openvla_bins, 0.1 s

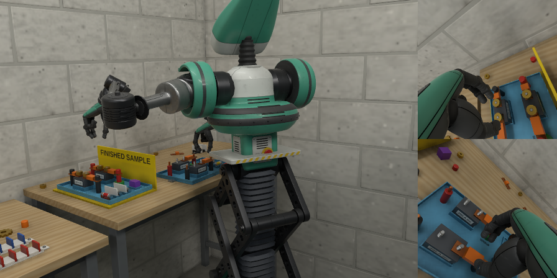R -22 47 1718, 3 97 22, -82 -10 56, 36, tips 15 21 124, 24 72 126, 7 72 125, -10 40 66, -21 39 60. L -429 -16 1524, 3 98 20, 93 4 -36, 36, tips 15 -21 125, 23 -72 126, 7 -72 126, -10 -40 66, -22 -39 59. Base. Camera 502, -3 -98 -20

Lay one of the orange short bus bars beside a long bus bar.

128 128 128 128 128 128 96 128 128 128 128 128 128 128 128 128 128 128 128 128 128 128 128 128 128 128 128 128 95 128 128 128 128 128 128 128 128 128 128 128 128 128 128 128 130 124 136
